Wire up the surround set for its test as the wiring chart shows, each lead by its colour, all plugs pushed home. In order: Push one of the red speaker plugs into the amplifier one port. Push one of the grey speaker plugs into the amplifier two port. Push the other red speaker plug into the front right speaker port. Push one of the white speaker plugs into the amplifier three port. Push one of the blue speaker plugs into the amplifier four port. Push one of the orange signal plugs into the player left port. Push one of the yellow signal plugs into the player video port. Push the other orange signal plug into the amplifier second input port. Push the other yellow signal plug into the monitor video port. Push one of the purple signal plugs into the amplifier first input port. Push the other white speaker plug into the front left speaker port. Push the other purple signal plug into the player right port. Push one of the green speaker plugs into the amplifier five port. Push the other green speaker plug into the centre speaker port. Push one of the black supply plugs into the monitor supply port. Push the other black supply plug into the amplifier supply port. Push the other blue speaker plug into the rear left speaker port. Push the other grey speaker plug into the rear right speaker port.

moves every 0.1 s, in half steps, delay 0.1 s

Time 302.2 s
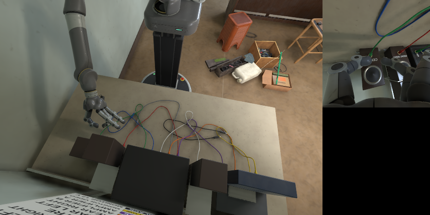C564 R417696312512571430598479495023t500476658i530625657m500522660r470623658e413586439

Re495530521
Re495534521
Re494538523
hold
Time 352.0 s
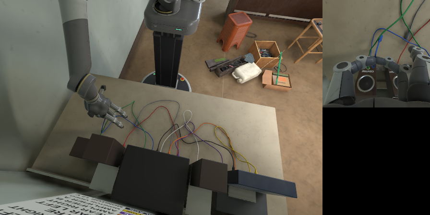C564 R428683321500600491598498479000t500488659i530595676m500506661r470595676e442549400

R516468492
R519458490
R521452491
R519442496
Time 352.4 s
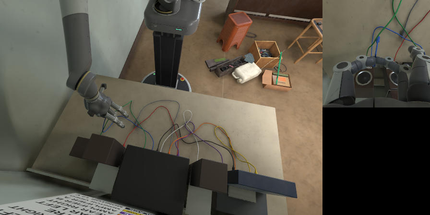C564 R431677320500600491598498478000t500488659i530595676m500506661r470595676e445545401

R518436504e513462524
R513432515500502500500
R505436524500508500500
R499452541502522499500
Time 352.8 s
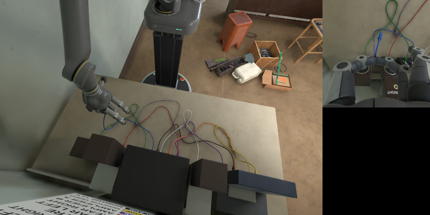C564 R435663321499600491598499478000t500488659i530595676m500506661r470595676e449536406

R491472555502534499500
R483486570500546500500
R481496580500554500500
R479500579500556498500
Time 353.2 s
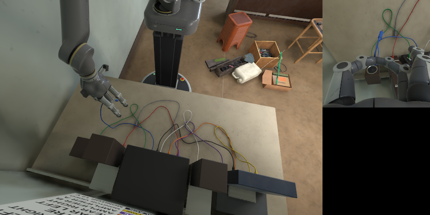C564 R433656332497600491589499455000t500488659i530595676m500506661r470595676e453526414

R479504569502556499500
R478508550502556499500
R480512532502556500500
R480514522502558500500
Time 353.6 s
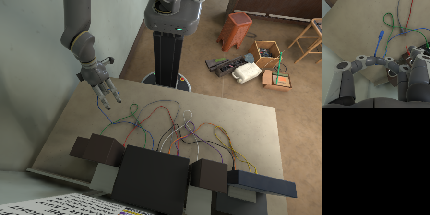C564 R428657347495600493561498421000t500488659i530595676m500506661r470595676e458520419

R482514516500558500500
R480516516500556500500
R480516516502556500500
R480516514500556502500
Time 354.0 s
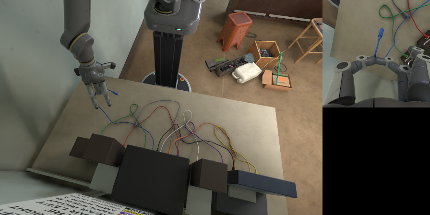C564 R424660352492600496521498402000t500488659i530595676m500506661r470595676e460520416

R480516514500556502500
R480514516500556500500e497510487
R480516516500558500500
R480518516500558500500
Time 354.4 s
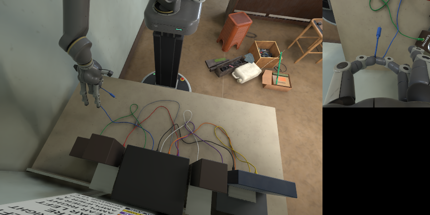C564 R419664355491600500478498403000t500488659i530595676m500506661r470595676e460522412

R483520510500556500500
R486528507500556502500
R489538502500556502500
R495546497500556500500
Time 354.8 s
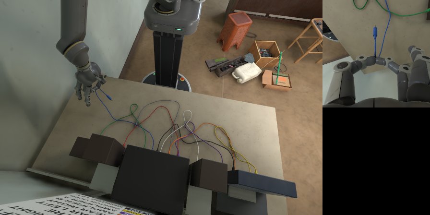C564 R415669358492600504437498422000t500488659i530595676m500506661r470595676e460525407

R498550491500556500500
R497548493500550500500
R497540493500544502500
R499526496500530502500
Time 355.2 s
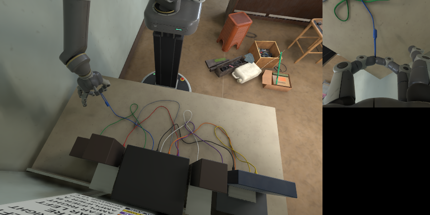C564 R414679356495600507411499455000t500488659i530595676m500506661r470595676e459533398

R500514498500516500500
hold
hold
R500500500
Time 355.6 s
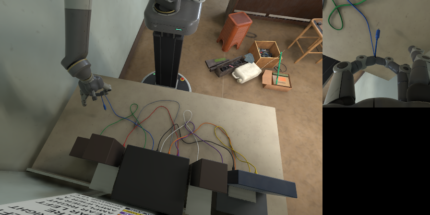C564 R414683356496600508405499469000t500488659i530595676m500506661r470595676e459537395

hold
hold
hold
R500508502500504500500
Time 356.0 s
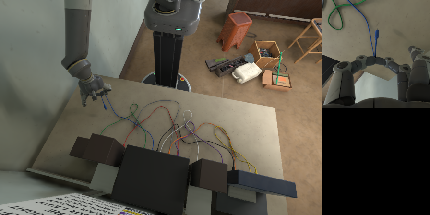C564 R414683356496600508405498469000t500488659i530595676m500506661r470595676e459537395

R497518503500510500500
R494536509500516500500
R491550512498520500500
R492554515498524500500
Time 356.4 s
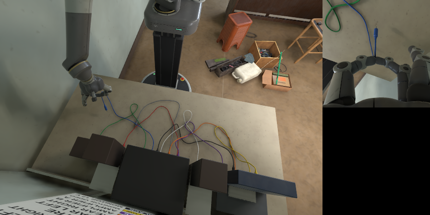C564 R414686357496600508403498474000t500488659i530595676m500506661r470595676e457539393

R493554519500522502500
R498550524500518502500
R503544530500514500500
R503542531500512500500
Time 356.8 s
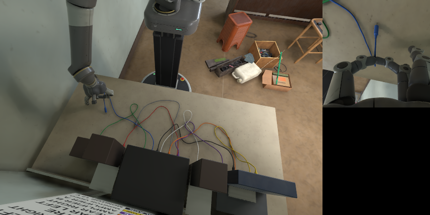C564 R412700361498600509400498492000t500488659i530595676m500506661r470595676e454547390

R505540532500510500500
R506536528500506500500
R505530524498504501500
R503526521
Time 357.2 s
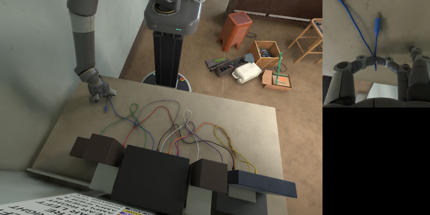C564 R413709368499600509400499499000t500488659i530595676m500506661r470595676e450552389

R504522519500500500500
R505516514
R503516513
R502514511
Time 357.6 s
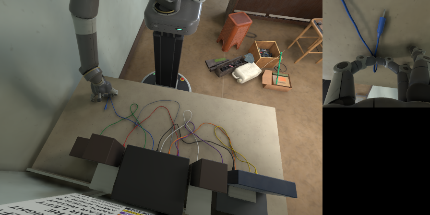C564 R414712371496600508400496499000t500488659i530598674m500506661r470595676e449553389

hold
hold
hold
hold
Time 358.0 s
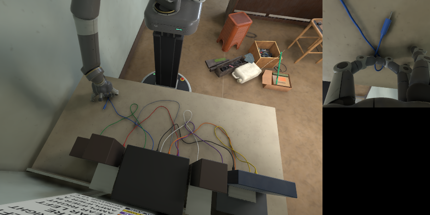C564 R414713371495600507400495498000t500488659i530600674m500506661r470595676e450553389

hold
hold
Rt500514490i500497502m500479484r500501500
Rt500506495i500505497m500490491r500509496
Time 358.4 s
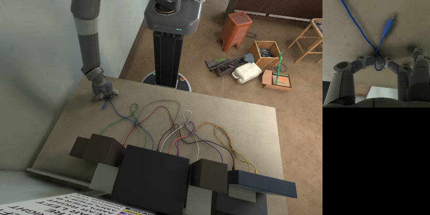C564 R414713371495600507400495498000t500488659i530600674m500506661r470595676e450553389

Rt500495497i500517489m500507497r500515492
Rt500489499i500522485m500515499r500525484
Rt500487500i500519487m500517500r500522484
Rt500491501i500512490m500512502r500514489
